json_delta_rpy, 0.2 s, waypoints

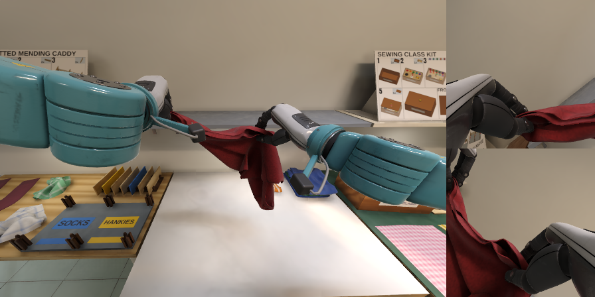R 516 -95 1229, 73 35 -59, 55 23 80, 0, tips 19 38 124, 20 54 125, 5 52 124. L 517 133 1277, 74 12 -66, -65 -13 -75, 0, tips 16 -42 125, 22 -53 126, 3 -46 125. Base. Head 0 28. Camera 168 0 1368, 89 0 -46, 0 -100 0

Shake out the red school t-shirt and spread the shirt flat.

{"right": {"position": {"x": -2.6, "y": -5.9, "z": 15.6}, "rotation": {"roll": -0.6, "pitch": 1.5, "yaw": -8.5}, "thumb": {"thumb_x": -0.9, "thumb_y": 29.5, "thumb_z": -13.7}, "index": {"index_x": -0.1, "index_y": -19.9, "index_z": -9.5}, "middle": {"middle_x": -0.1, "middle_y": -8.0, "middle_z": -4.2}}, "left": {"position": {"x": -3.8, "y": 2.3, "z": -1.9}, "rotation": {"roll": 0.5, "pitch": -0.5, "yaw": -3.5}, "thumb": {"thumb_x": 2.2, "thumb_y": -32.2, "thumb_z": -16.2}, "index": {"index_x": -3.1, "index_y": 22.7, "index_z": -11.1}, "middle": {"middle_x": 1.2, "middle_y": 10.2, "middle_z": -5.8}}}
